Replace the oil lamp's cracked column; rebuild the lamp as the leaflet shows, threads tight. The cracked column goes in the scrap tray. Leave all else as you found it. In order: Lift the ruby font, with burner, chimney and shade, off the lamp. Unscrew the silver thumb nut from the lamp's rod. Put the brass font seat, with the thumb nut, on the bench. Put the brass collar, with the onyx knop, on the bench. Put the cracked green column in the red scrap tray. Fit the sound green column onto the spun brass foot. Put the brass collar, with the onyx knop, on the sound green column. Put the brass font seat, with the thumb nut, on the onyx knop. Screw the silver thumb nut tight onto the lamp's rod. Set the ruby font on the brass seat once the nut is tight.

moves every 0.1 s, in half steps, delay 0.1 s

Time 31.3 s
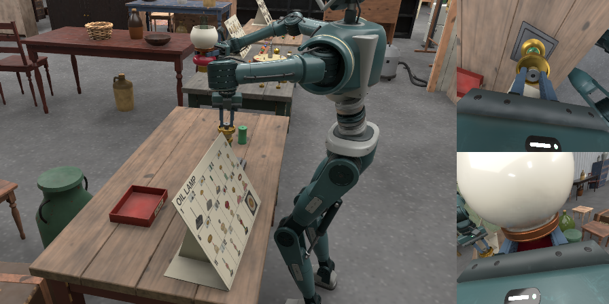C528 R474596670432500426426500568053e580568697 L504646585501600499599500513026e501573513

L499498504503380503500
L499498504503382503500
L497498503501380501500e500500500
L497498503501380501500
L497498503500380503500
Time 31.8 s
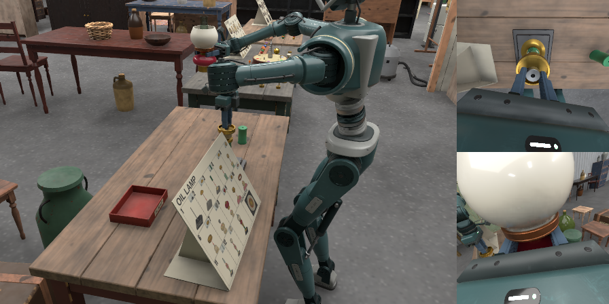C528 R474596670432500426426500568053e581568697 L505646585501600500532500595026e501575512

L497498503500380503500
L497498503500380503500
L496498501501380501500e501504499
L497498500501382501500
L497498500500388503500
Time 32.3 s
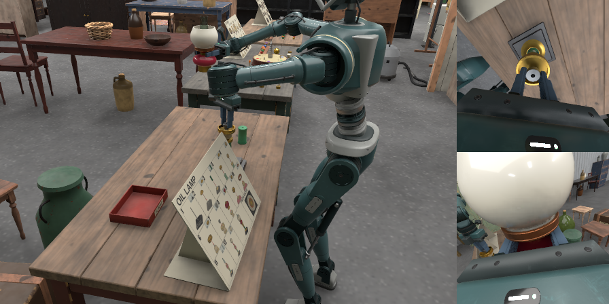C528 R474595670432500426426500568053e581568697 L504646586501600500429501570026e501577512

L497498500501430501500
L497498500501474501500
hold
hold
L497498500499550501510e497488503
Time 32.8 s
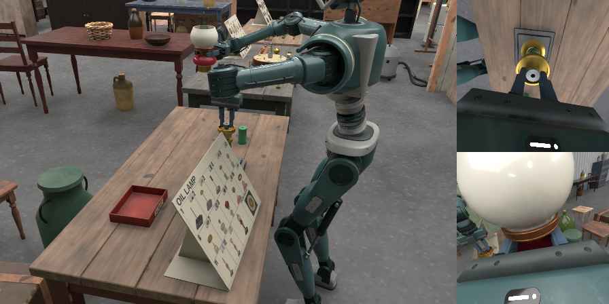C528 R474596670432500426426500568053e580568697 L504646586501600500406501534026e501578512

L497498500499600501500
L500500500500620500500
L503500500500620500500
L501500499500620500500e499488501
L501500499500620500500
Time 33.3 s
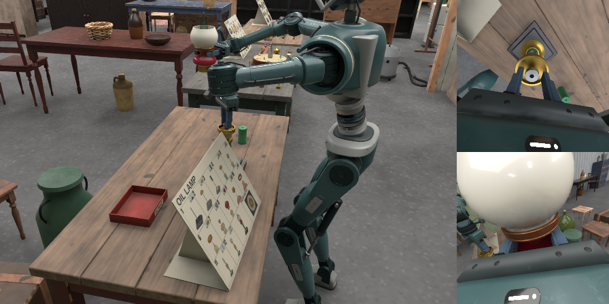C528 R474596670432500426426500568053e581568697 L504646586500600500470501595036e501576512

L501500499500620500500
L501500499500618500500
L501500499500618500500e500492500
L501500499500618500500
L501500501500620500500
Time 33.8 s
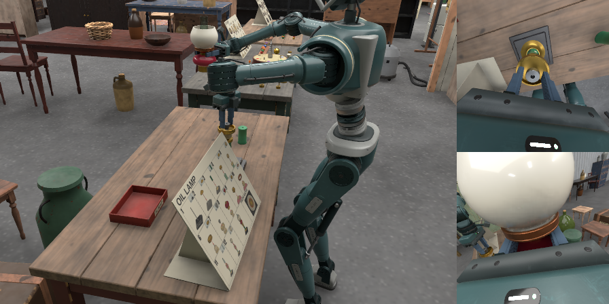C528 R474595670432500426426500568053e581568697 L504646586500600500573500569036e501574512

L500500500500620500500
L500498500500620500500e499490504
L501498499500618500500
L501498499500620500500
L500498500500620500500
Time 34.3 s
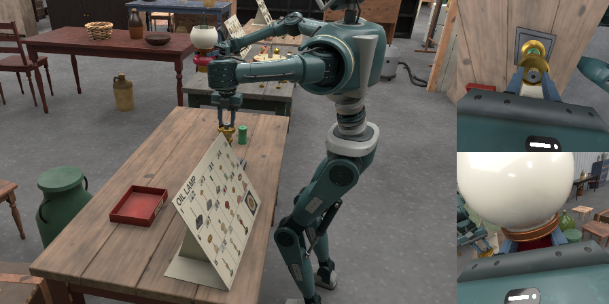C528 R474596670432500426426500568053e580568697 L504646586500600500594500465036e501573513

L500500500499618501500e497494503
L500500500499618501500
L500500500500620500500
L501500499499620499500e500492506
L501498499499620499500
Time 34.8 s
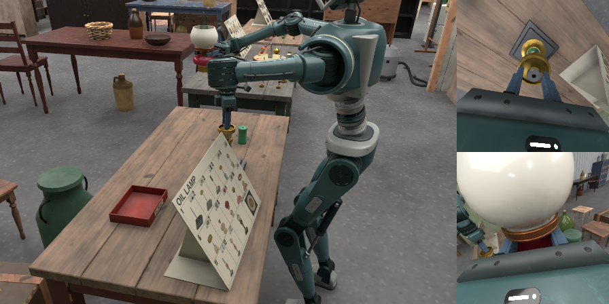C528 R474596670432500426426500568053e581568697 L504646586500600500509500400036e501572513

L501498501500618500500
L500500500500618500500
L501500499500620500500e500492503
L501500499500620500500
L500500500500610500500
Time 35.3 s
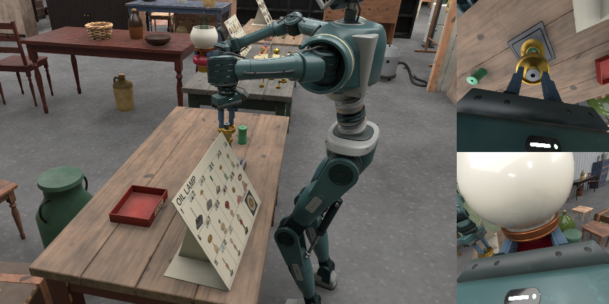C528 R474596670432500426426500568053e580567697 L504646586500600500409500458036e501570514

L500498500499570501500
hold
L501498499500504500500
L501500499
hold
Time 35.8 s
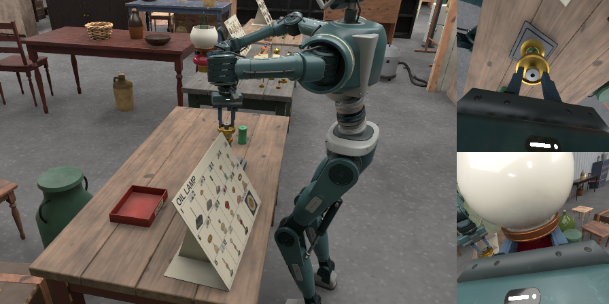C528 R474596670432500426426500568053e580567697 L504646586500600500401500488036e500570514

L500500500500492500484
L500500500500450500500
L501500499500406500500
Re500500500 L500500500501384501500e500500500
L501500499501380501500
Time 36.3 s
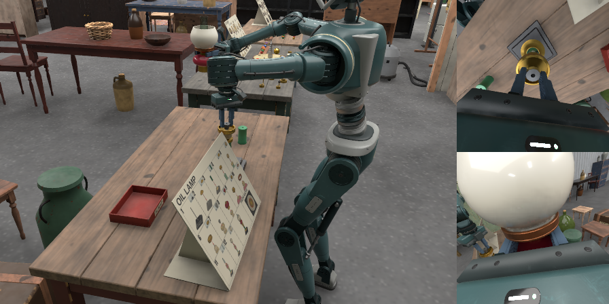C528 R474596670432500426426500568053e580567697 L504646586500600500417500444027e501571514

L501500499500380500492
L503500500500380500500
L503500500500380500500e500502500
L501500501500382500500
L501500501501382501500
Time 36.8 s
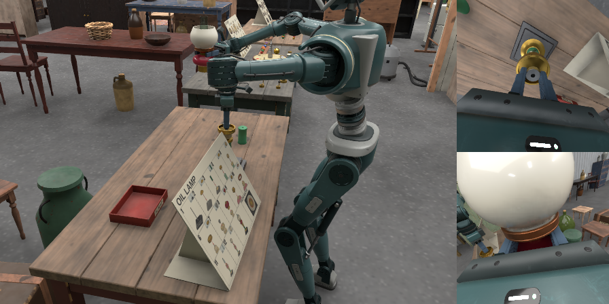C528 R474596670432500426426500568053e580567697 L504646585500600499514499401026e501571513

L503500503501380501500
L503500503503380500500e500502500
L501500504503380500500
L501500504501380501500
L501500504501382501500
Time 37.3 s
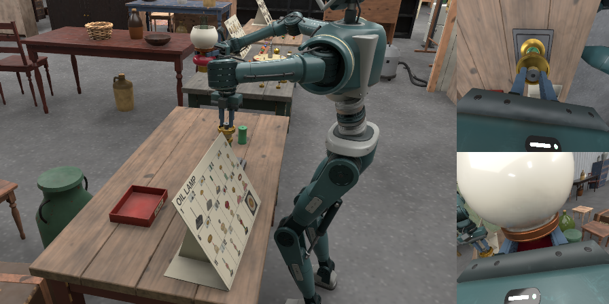C528 R474596670432500426426500568053e580568697 L504646585501600499595499470026e501572513

L501500504503382503500e500502500
L499500504503380503500
L499500504501380501500
L499500504501382501500
L499500504501382501500
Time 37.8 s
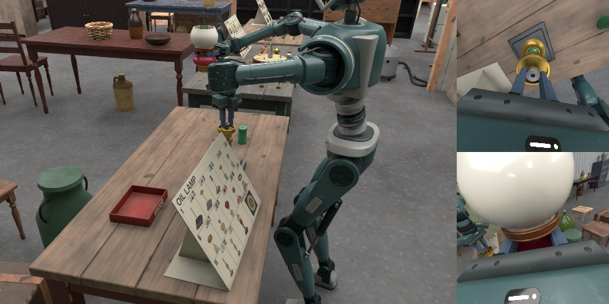C528 R474596670432500426426500568053e580568697 L505646585501600500569500572026e501574512

L497500503500380503500e500504500
Re503504503 L497500503500380503500
L497500503500380503500e499500501
L496500501501380501500
L497500500501380501500
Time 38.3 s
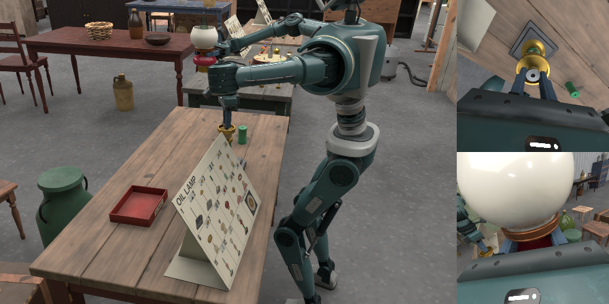C528 R474596670432500426426500568053e581569698 L505646586500600500465500594026e501576512

L497500500501380501500
L497500500501388501500
L497500500500430503500e500500500
L499500499500474500500
hold
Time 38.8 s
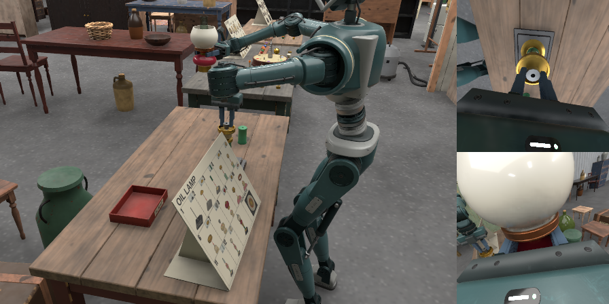C528 R474595670432500426426500568053e581568698 L504646586501600500406501534026e501577512

hold
hold
hold
L499500499500552503510
L499500499499602501500
L500500500500620500500e499488501
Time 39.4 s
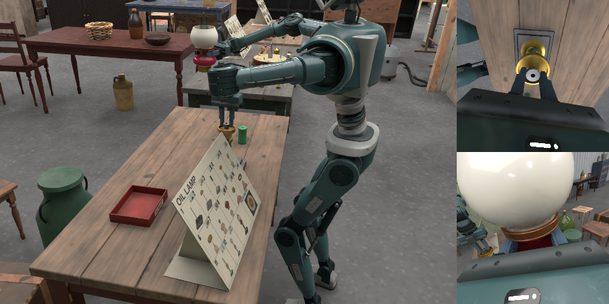C528 R474596670432500426426500568053e581568698 L504646586500600500411500546031e501577512

L503500500500620500500
L503498500500620500500
L501500499500620500500
L500500500500618500500
L500500500499620501500e499492504
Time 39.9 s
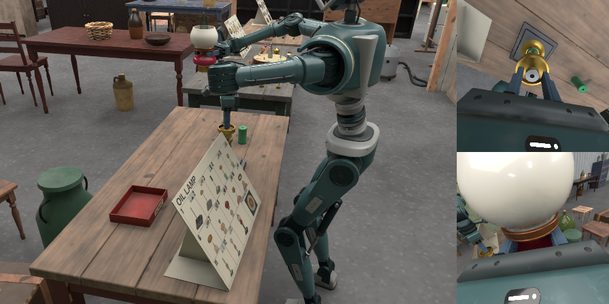C528 R474596670432500426426500568053e581568698 L504646586500600500503500600036e501576512

L500500500499620501500
L500498500500620500500
L501500499499620499500e499490501
R501496499 L501500499500620500500
L501498499500620500500
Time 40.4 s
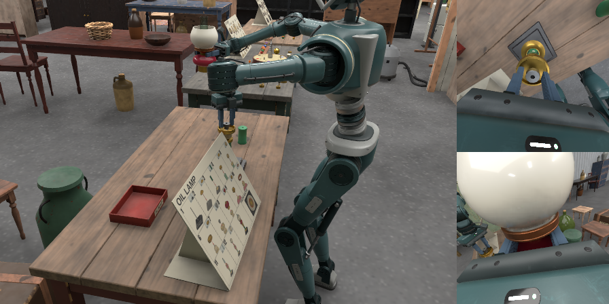C528 R474596670432500426426500568053e581568698 L504646586500600500591500540036e501574513

L501498499500618500500
L500500500499618499500e499494501
L500500500499620499500
L500500500500620500500
L503500500500620500500e499492501
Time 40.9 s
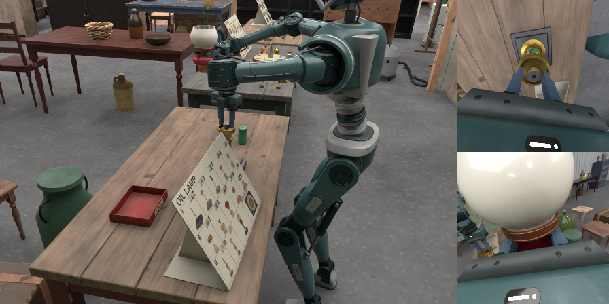C528 R474596670432500426426500568053e581568698 L504646586500600500576500435036e501572513

L501500499500620500500
L500498500500612500500
L500500500500570500500
hold
hold
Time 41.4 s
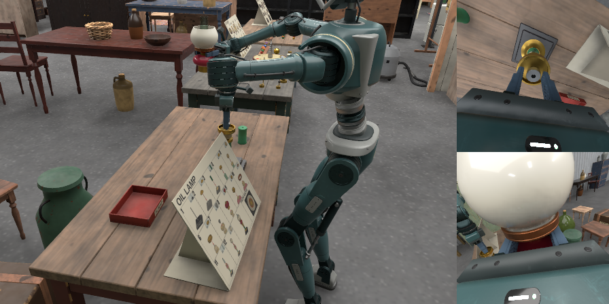C528 R474596670432500426426500568053e581568698 L504646586500600500490500401036e501571513

L501498499500500500500
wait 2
L500500497500450500484
L500500497500400500500e499500499
L500498497500382500500
L501498499500380500500
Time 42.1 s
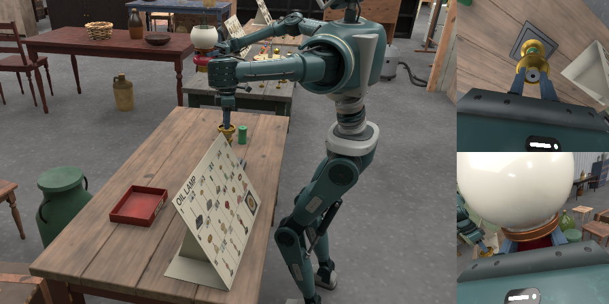C528 R474596670432500426426500568053e581568698 L504646585500600500524500403027e501572513

L501496499501380501500e500502497
L501496499501380501492
L500496500500380500500
L500494500500380500500
L500494500501380501500e500498503
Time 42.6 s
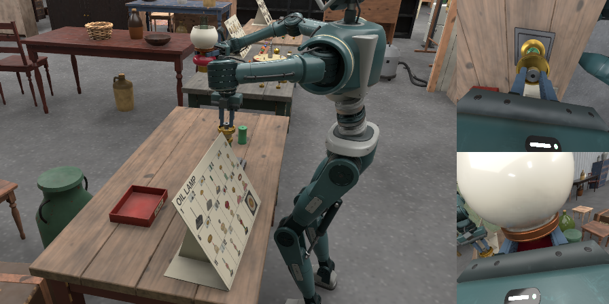C528 R474596670432500426426500568053e581568698 L504646585500600500598500480026e501573512

L500494500501380501500
L499494499501380501500
L499494499501380501500
L499494499500380500500e500498500
L499494499500380500500
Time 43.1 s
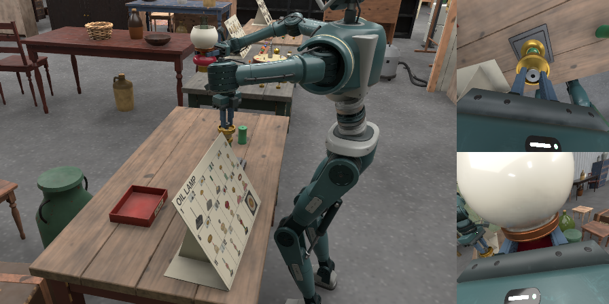C528 R474596670432500426426500568053e581568698 L504646585500600500561500579026e501575512

L499494499500380503500
L499498499499380501500
L499500499500380500500
L499500499500380500500e500502500
L499500499501380501500
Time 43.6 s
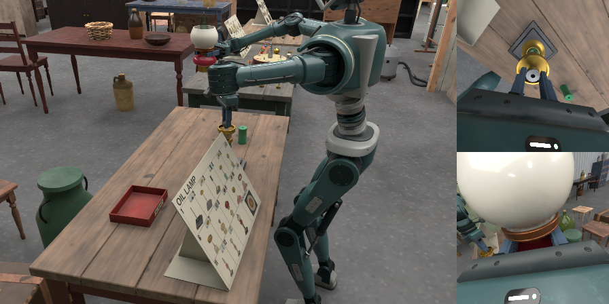C528 R474596670432500426426500568053e581568698 L504645585500600500445500584026e501576512

L500498497500388500500
L500498497500430500500
L500500497499476501500
hold
hold
